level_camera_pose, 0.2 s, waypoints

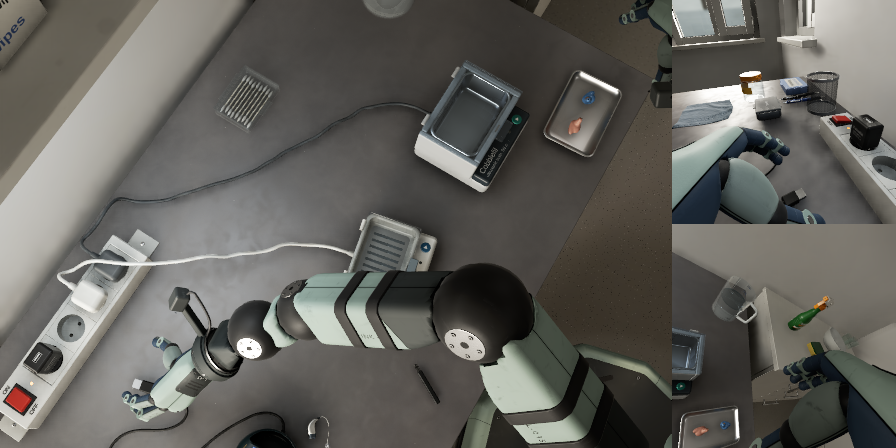R 366 745 393, 0 100 0, -23 0 97, 81, tips 13 -10 103, 18 89 104, 3 90 105, -11 90 102. L -238 959 43, -64 72 26, 38 0 93, 64, tips 12 -1 105, 20 -78 105, 6 -78 105, -8 -34 56. Camera 1037, 1 97 25, 100 -1 0
R592686348500600500477500597081t500500500i500500500m500500500r500500500 L440740261436572526538500593064t500500500i500500500m500500500r500500500

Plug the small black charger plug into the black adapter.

L445743254436575518528501596081t500511499i500491500m500489500r500500499
